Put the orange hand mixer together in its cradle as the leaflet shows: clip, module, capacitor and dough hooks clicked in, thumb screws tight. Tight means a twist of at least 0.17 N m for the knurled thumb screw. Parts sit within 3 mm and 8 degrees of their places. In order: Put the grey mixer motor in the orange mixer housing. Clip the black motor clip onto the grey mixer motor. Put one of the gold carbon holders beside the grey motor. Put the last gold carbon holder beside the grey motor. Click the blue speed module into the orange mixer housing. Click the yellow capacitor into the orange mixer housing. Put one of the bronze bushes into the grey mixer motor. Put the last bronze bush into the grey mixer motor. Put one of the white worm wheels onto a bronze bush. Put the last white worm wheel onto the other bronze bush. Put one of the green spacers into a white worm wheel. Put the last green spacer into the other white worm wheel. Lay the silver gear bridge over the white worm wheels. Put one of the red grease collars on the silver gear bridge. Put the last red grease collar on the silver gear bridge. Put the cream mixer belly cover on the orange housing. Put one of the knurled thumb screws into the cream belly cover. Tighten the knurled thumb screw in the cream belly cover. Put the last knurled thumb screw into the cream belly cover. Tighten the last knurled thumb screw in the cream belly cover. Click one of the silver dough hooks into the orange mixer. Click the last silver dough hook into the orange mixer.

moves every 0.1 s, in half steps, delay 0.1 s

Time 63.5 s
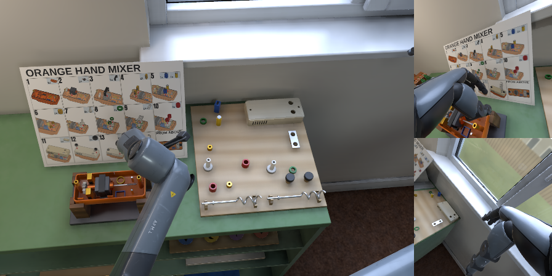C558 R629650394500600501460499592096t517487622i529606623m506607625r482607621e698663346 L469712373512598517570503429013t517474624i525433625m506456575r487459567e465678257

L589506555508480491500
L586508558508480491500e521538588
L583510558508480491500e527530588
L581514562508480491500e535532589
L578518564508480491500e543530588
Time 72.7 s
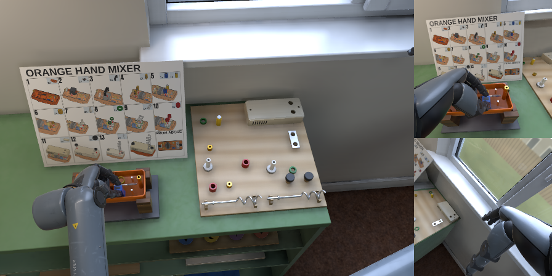C558 R629650394500600501460499592096t517487622i529606623m506607625r482607621e698663346 L448722351550586511536491407002t516467623i524442625m506455563r486457556e469687241

L500514500
L498514501
L500516500
L500520500
L500522500
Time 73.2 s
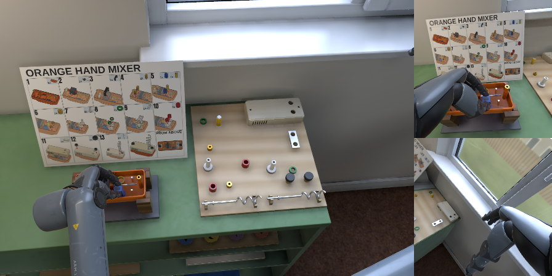C558 R629650394500600501460499591096t517487622i529606623m506607625r482607621e698663346 L448723351549586511536492407002t517467623i524443625m506455563r486457556e469687241

L500524500
L500524500
hold
Lt503475490i498524488
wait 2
L500514500
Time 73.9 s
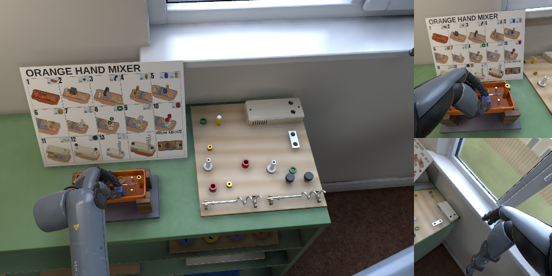C558 R629650394500600501460499591096t517487622i529606623m506607625r482607621e698663346 L448724351549586511536492407002t517467623i524443625m506455563r486457556e469688242

L500508500
L500502500
L500496500
hold
L500496500
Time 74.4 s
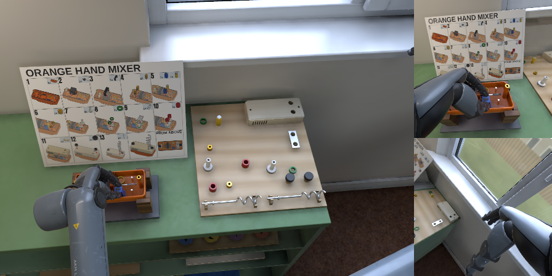C558 R629650394500600501460499592096t517487622i529606623m506607625r482607621e698663346 L448724351550586511536491407002t515467623i524443625m506455563r486457556e469688241

hold
hold
Lt503487496i499513495
Lt501500500i500501500
Lt500501500i500499500
Lt500501500i500499500
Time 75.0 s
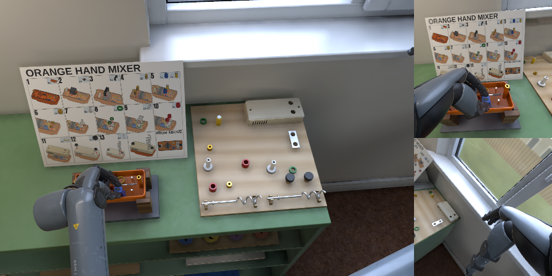C558 R629650394500600501460499592096t517487622i529606623m506607625r482607621e698663346 L448724351550586511536491407003t515468623i524442625m506455563r486457556e469688241

Lt500501500i500498500
Lt500502500i500498500
Lt502508500i501492500m500501504r500501504
Lt502507500m500502507r500501505
Lt502504500m500502507r500501505
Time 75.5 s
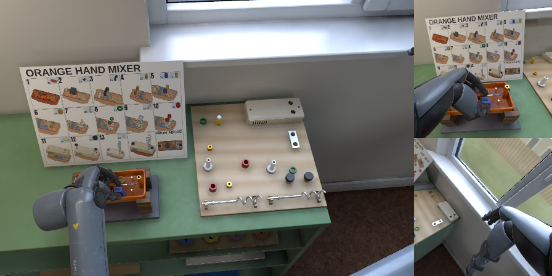C558 R629650394500600501460499592096t517487622i529606623m506607625r482607621e698663346 L448723351550586511536491407012t515474623i525436625m506456566r487458558e469688241

Lm500500506r500501506
Li500499500m500499505r500501505
Lr500501504
L500492500
L500478500r500500501
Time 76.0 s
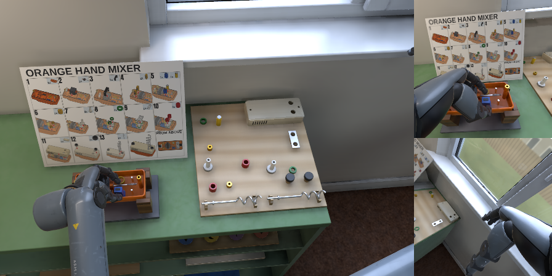C558 R629650394500600501460499592096t517487622i529606623m506607625r482607621e698663346 L448723351550586511536491407016t517476623i525432625m506456574r487460566e469688241

L507466505
L516464515
L523470523
L524480524
L519490518
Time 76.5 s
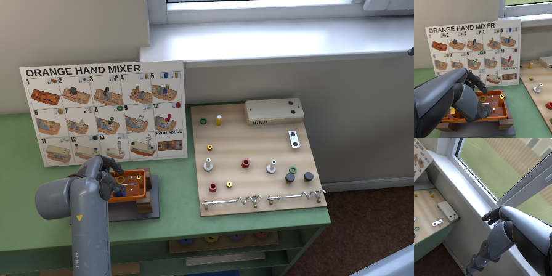C558 R629650394500600501460499592096t517487622i529606623m506607625r482607621e698663346 L452716355550586511536491407016t517476623i525432625m506456575r487460566e468685243

Le497492505
hold
L500500500
hold
Lt500501501i500498501m500500501
Lt500508502i501489502m500499512
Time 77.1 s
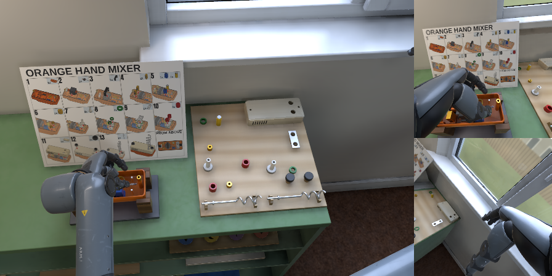C558 R629650394500600501460499592096t517487622i529606623m506607625r482607621e698663346 L453715357550586511536491407016t517476623i525432625m506456575r487460566e468684244

Lt500521502i502479502m500490532
Lt500530499i503469498m500462545
Lt500528497i503474496m500441535
Lm500455516
Lm500473502
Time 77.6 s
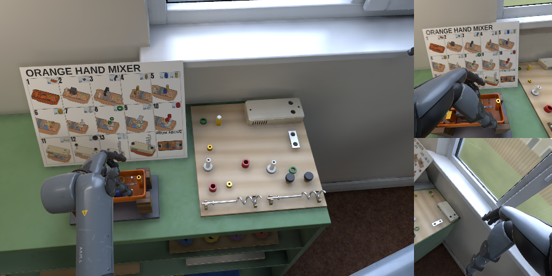C558 R629650394500600501460499592096t517487622i529606623m506607625r482607621e698663346 L453715357550586511536491407078t516505624i528400625m506422623r487460566e468684244

Lm500489499
Li500499500
Lm500497500
hold
hold
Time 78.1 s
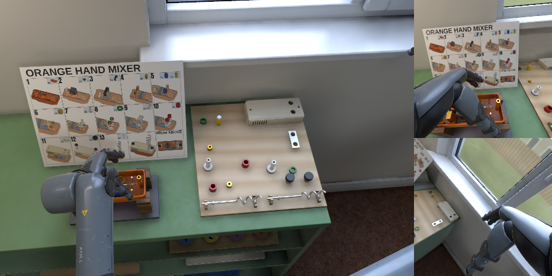C558 R629650394500600501460499592096t517487622i529606623m506607625r482607621e698663346 L453715357550586511536491407096t516513622i529394623m506393624r487460566e468684244

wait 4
L512496505500502503500t500491502i500503501m500504500
L529494512498506507500t500485502i499508501m500509500
L552500523496514514500t500484501i499511501m500512500
L574510533497520518500t500488500i499512500m500512500
L588516540499522523500t500490500i499512500m500512500
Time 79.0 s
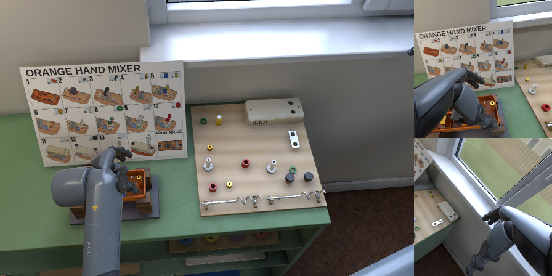C558 R629650394500600501460499591096t517487622i529606623m506607625r482607621e698663346 L459715359545589507531491405081t516499624i528402625m506401625r487460566e467684246

L595518541498522525500t500488500i499512500m500512500
L593518546501524526500t500485500i499512500m500512500
L592518550503524524500t500487500i499512500m500512500
L587518557503524524500t500490500i499512500m500512500
L584518562503524524500t500497500i499511500m500512500
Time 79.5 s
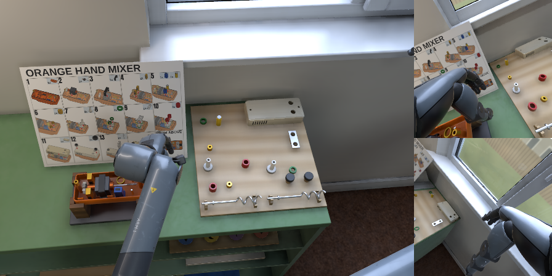C558 R629650394500600501460499592096t517487622i529606623m506607625r482607621e698663346 L483720371525597499511496401043t516480624i526421625m506420625r487460566e467688258

L579520569506524524500t501496499i500503499m500503499
L573520574506524524500t501500500i500502500m500501500
L566518578507524526500t500498500i500502500m500502500
L560518580508524525500t501489498i499508499m500508499r500500498
L553518578509522522500t500499500i500502500m500503500r500500501
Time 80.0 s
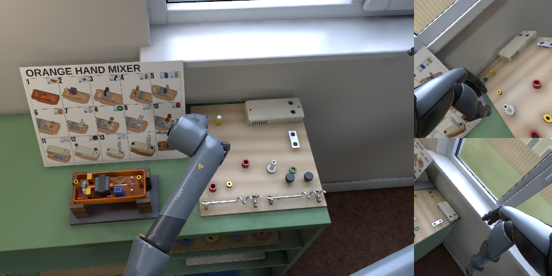C558 R629650394500600501460499592096t517487622i529606623m506607625r482607621e698663346 L503725390501600499489499401029t517475624i526431625m506429625r487460566e471694282

L546516574510520520500t500492498i500504499m500503499r500500499
L537514566510518518500t499505501i500497501m500498501r500500501
L529510560508516515500
L522508558509516513500
L517506559509514513500i500499500
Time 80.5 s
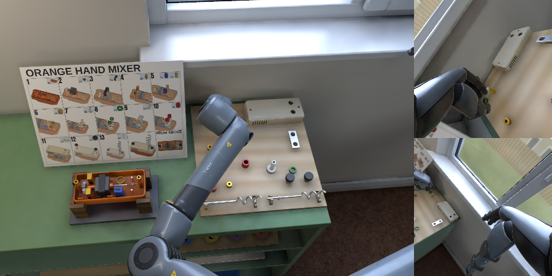C558 R629650394500600501460499592096t517487622i529606623m506607625r482607621e698663346 L515729409484598507471502404022t517472623i525433625m506433625r487460566e481696300

L511504549507510508500
L505500539504506505500
L502500520
L500500506
hold
